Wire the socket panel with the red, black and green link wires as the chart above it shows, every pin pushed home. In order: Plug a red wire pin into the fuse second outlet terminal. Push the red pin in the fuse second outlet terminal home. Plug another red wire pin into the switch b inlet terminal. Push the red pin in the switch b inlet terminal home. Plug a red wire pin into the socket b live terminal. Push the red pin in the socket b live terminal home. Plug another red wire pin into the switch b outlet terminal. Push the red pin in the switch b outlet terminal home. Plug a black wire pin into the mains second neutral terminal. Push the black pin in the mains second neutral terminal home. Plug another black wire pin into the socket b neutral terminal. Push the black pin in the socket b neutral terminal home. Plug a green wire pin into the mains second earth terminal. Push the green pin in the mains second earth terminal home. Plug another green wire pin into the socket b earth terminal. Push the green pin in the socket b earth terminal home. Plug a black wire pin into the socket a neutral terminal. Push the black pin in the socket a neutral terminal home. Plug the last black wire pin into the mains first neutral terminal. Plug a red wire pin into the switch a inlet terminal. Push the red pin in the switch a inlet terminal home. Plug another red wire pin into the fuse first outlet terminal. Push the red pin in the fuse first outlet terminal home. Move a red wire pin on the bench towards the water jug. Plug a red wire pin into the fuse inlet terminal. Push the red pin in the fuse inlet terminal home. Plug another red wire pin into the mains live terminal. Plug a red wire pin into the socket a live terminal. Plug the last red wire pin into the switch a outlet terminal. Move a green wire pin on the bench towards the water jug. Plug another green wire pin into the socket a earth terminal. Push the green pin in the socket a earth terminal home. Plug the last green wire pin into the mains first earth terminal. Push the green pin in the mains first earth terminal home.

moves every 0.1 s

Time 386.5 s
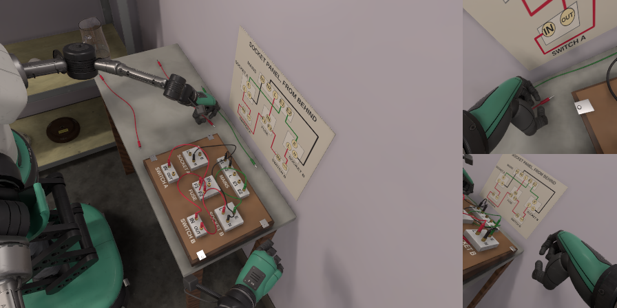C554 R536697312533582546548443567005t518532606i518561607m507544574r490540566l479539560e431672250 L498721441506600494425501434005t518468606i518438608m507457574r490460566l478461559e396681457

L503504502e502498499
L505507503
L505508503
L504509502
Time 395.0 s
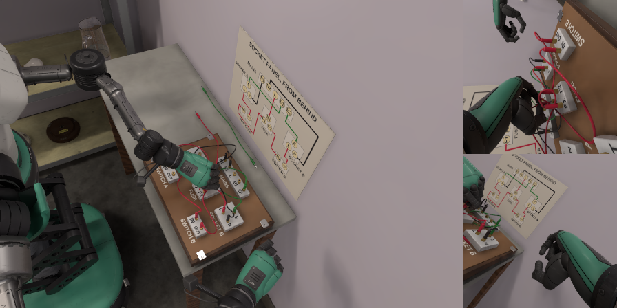C554 R536697312533582546548443567005t518532606i518561607m507544574r490540566l478539560e431672250 L506704373555571543431510572000t517463606i519446607m507455563r490457556l478459551e410670436

L496499497492501502500
Lt502496498i501505497
L499500499
hold
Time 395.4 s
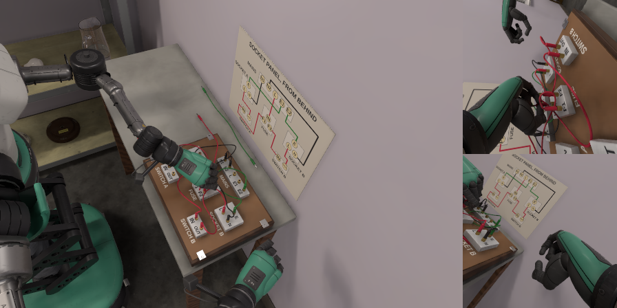C554 R536697312533582546548443567005t518532606i518561607m507544574r490540566l478539560e431672250 L504704371554576536431515571000t517464606i519446607m507455563r490457556l478459551e409672438

hold
hold
hold
Lt502495498
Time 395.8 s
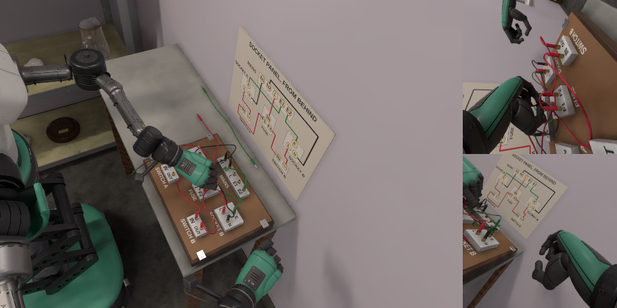C554 R536697312533582546548443567005t518532606i518561607m507544574r490540566l478539560e431672250 L504704371554576536431515571000t517464606i519446607m507455563r490457556l478459551e409672438

Lt502494498i501506497
hold
Lt502491496i502509495r500500501
L500501500t502489494i502510493
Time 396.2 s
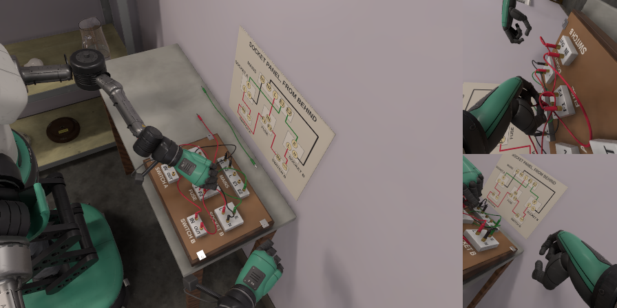C554 R536697312533582546548443567005t518532606i518561607m507544574r490540566l478539560e431672250 L504704371554576536431515571000t517464606i519446608m507455563r490457556l478459551e409672438

L500503500t502488494i502511493
L499505500i501512492r500500499
L499507501
L500509501
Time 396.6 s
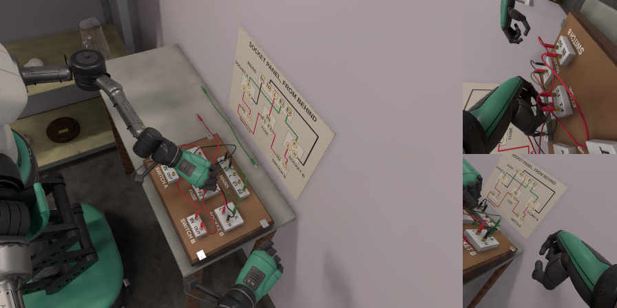C554 R536697312533582546548443567005t518532606i518561607m507544574r490540566l478539560e431672250 L504706371554576536431515571000t517463606i519446608m507455563r490457556l478459551e409673438

L500510501
L500510501
L500509501
hold
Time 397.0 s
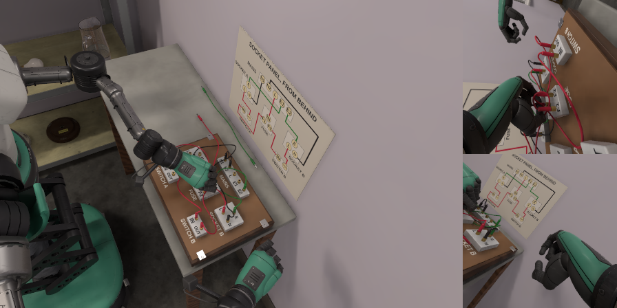C554 R536697312533582546548443567005t518532606i518561607m507544574r490540566l478539560e431672250 L504708371554576536431515571000t516463606i519446608m507455563r490457556l478459551e409674438

Li503512493
hold
hold
hold
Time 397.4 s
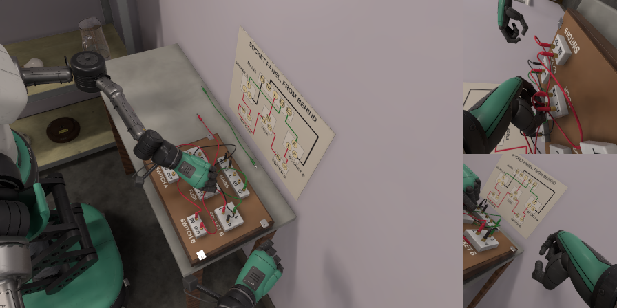C554 R536697312533582546548443567005t518532606i518561607m507544574r490540566l478539560e431672250 L504708371554576536431516571000t516463606i519445608m507455563r490457556l478459551e409674438

L500503501t502490495i502510494m500501501r500500501l500500501
L500502501t502496498i501503497m500499503r500502504l501501503
L500500501t501503501i499495499m499502510r500503508l501502507
L499497500499500501500t501505502i499493500r500502505l501501505
